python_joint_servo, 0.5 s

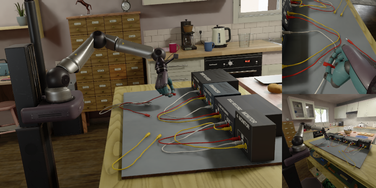R joints -53 65 -66 79 26 64 125, 625 53 69, 44 -3 -90, -47 -86 -20, 1, tips 18 35 105, 19 56 107, 6 45 63, -10 43 56, -22 42 51. Torso joints 707. Base. Camera 419 -1499 547, 3 96 -28, 100 -5 -8
arm.servo_j([-0.926, 1.136, -1.154, 1.372, 0.450, 1.119, 2.187])
arm.gripper.move(0.001)
arm.move_thumb(0.018, 0.035, 0.105)
arm.move_index(0.019, 0.056, 0.107)
arm.move_middle(0.006, 0.045, 0.063)
arm.move_ring(-0.010, 0.043, 0.056)
arm.move_little(-0.022, 0.042, 0.051)
torso.move(0.707)
base.move(0.000, 0.000, 0.000)

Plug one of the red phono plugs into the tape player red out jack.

arm.servo_j([-0.749, 1.100, -0.968, 1.124, 0.524, 1.007, 1.895])
arm.gripper.move(0.000)
arm.move_thumb(0.019, 0.047, 0.100)
arm.move_index(0.021, 0.046, 0.101)
arm.move_ring(-0.011, 0.042, 0.056)
arm.move_little(-0.021, 0.042, 0.051)
